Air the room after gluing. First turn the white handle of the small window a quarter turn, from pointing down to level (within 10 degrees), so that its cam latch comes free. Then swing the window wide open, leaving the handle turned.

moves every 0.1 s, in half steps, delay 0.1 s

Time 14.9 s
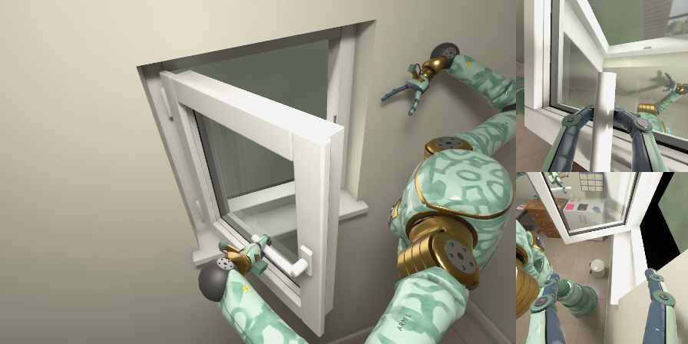C536 R586591448426559468458495590083t500450596i500549597e664600436 L488620355543547577540414531000t500506596i500502594e518603283

L442498468508500507500t500483490i500517488
L456498478506500505500t500484492i500515490
L472498486505500504500t500483490i500517488
L484498492t500480488i500521484
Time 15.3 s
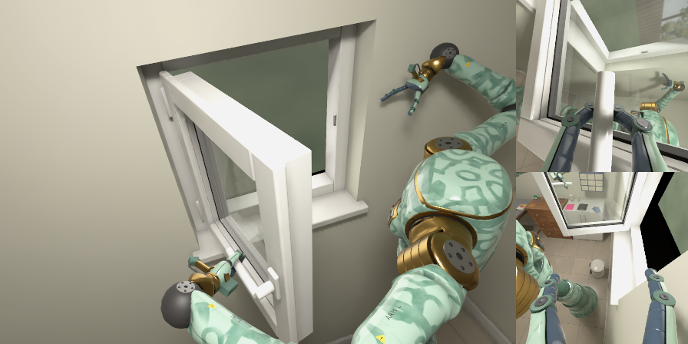C536 R586591448426559468458496590083t500450596i500549597e664600436 L476620349541545579544414525000t500507597i500502595e514602286

Lt500481489i500519486
Lt500484491i500516489
hold
Lt500481489i500519486
Lt500479486i500522481
Lt500477484i500525478
Lt500475481i500527473
L503498500t500476482i500526476
Lt500482490i500518487
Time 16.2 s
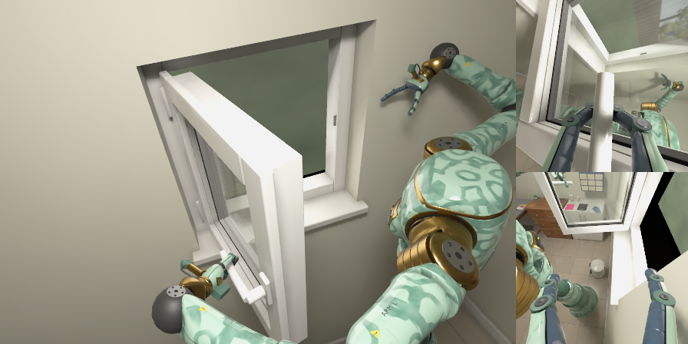C536 R586591448426559468458496590083t500450596i500549597e664600436 L474620349541544580545414525000t500506596i500502594e514602287

Lt500485492i500515490
hold
Lt500481489i500519486
Lt500485491i500515489
L503498498t500502498i500496500
L502496496t500522501i500472504
L501496494t500528500i500464502
L501496494i500469501
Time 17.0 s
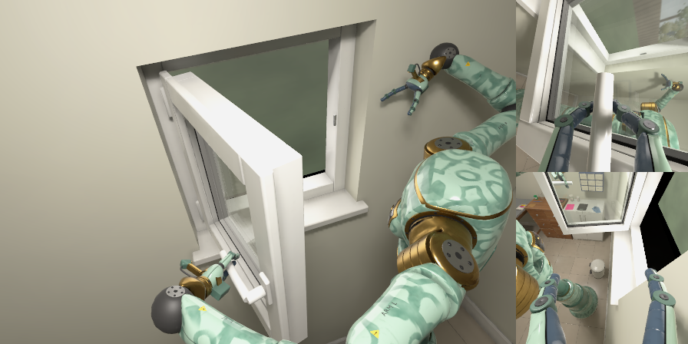C536 R586591448426559468458496590083t500450596i500549597e664600436 L474620348541544580544414525019t500519598i500489597e514602287

L501496494
L500494493
L499494488
L495490484
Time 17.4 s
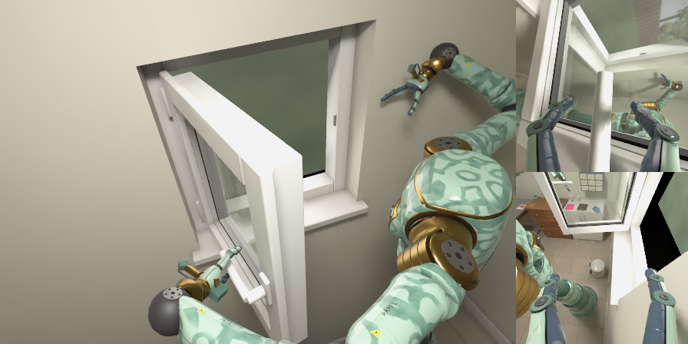C536 R586591448426559468458496590083t500450596i500549597e664600436 L473619347541544580544414525059t500535596i500465597e514601287

L492486476
L486482468
L481476457
L478470449
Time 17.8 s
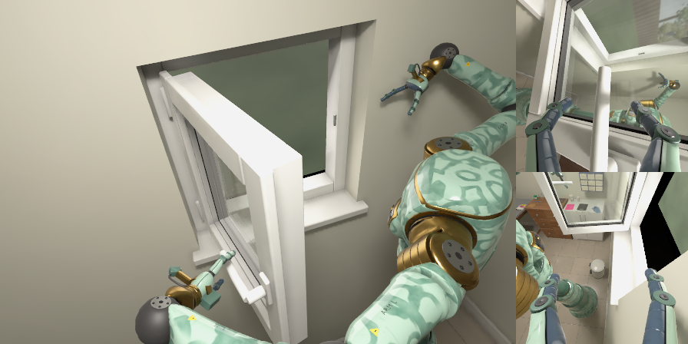C536 R586591448426559468458496590083t500450596i500549597e664600436 L471616341541544580544414525060t500535596i500465597e513601288

L476468443
L478472449
L485478463
L492486479
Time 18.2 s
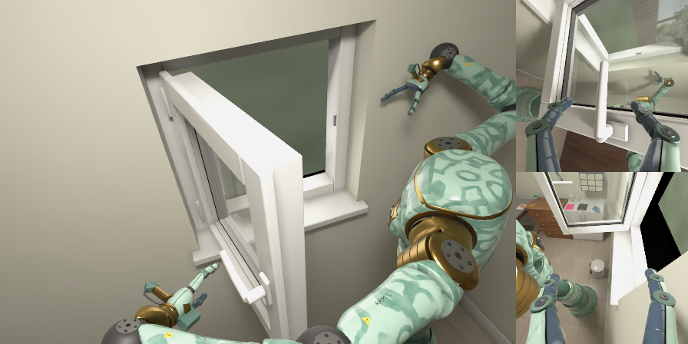C536 R586591448426559468458496590083t500450596i500549597e664600436 L465610330541544580545414525060t500535596i500465597e510598293

hold
hold
hold
L504498499
hold
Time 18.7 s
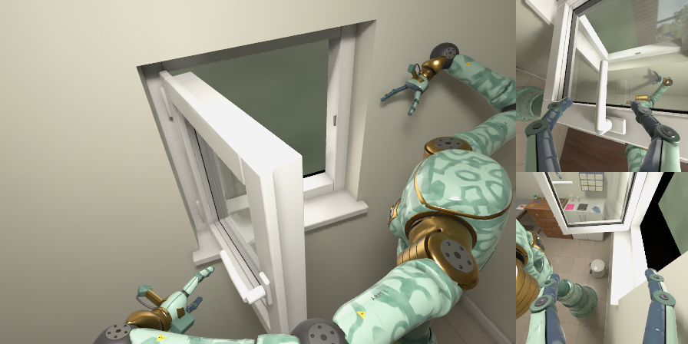C536 R586591448426559468458495590083t500450596i500549597e664600436 L464609329541544580545414525060t500535596i500465597e509598294

hold
hold
hold
hold
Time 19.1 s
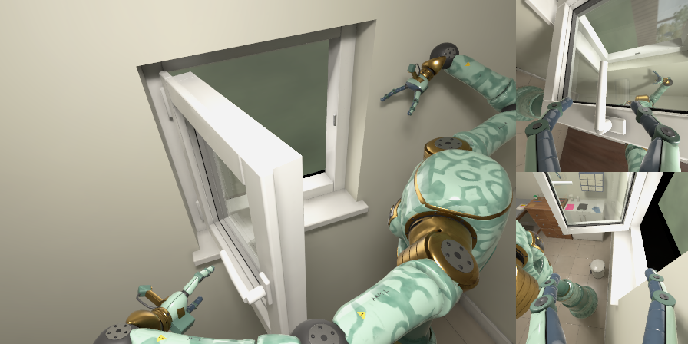C536 R586591448426559468458496590083t500450596i500549597e664600436 L464609329541544580545414525060t500535596i500465597e509598294

hold
hold
hold
hold
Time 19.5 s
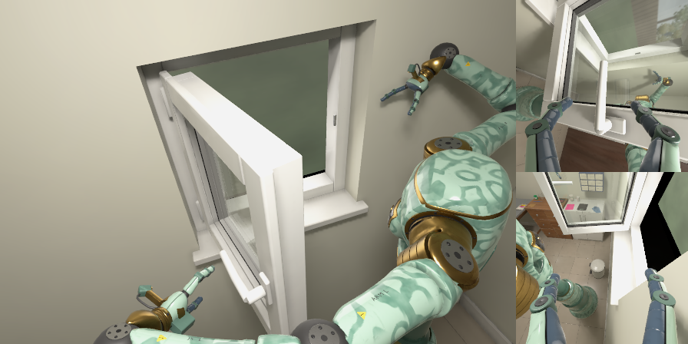C536 R586591448426559468458496590083t500450596i500549597e664600436 L464609329541544580545414525060t500535596i500465597e509598294

done
